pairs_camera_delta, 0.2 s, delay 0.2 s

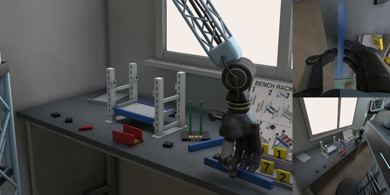R 262 202 1314, 5 95 30, 75 -24 62, 14, tips 0 -20 175, 30 16 178, 0 17 178, -30 17 178. Camera 604, -1 -96 -27

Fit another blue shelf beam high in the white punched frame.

position x=-14 y=-42 z=+12 grip=-14 thumb thumb_x=+0 thumb_y=+23 thumb_z=-10 index index_x=+0 index_y=-13 index_z=-5 middle middle_x=+0 middle_y=-12 middle_z=-5 ring ring_x=+0 ring_y=-13 ring_z=-5
